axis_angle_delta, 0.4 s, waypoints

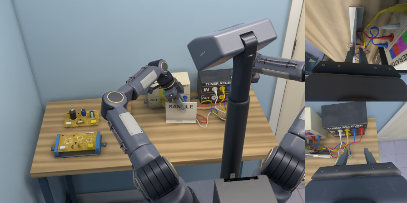R 586 -196 187, 52 0 -85, 0 -100 0, 50. L 604 46 89, -9 -48 -87, 98 -18 0, 16. Base. Camera -735 232 1165, 79 -3 -61, -7 -100 -4

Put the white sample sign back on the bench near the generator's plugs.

right position: 0.0 0.0 0.0
left position: -0.5 -0.1 0.0; rotation: 0.01 0.02 1.00 3.5
base: 0.0 0.0 0.0
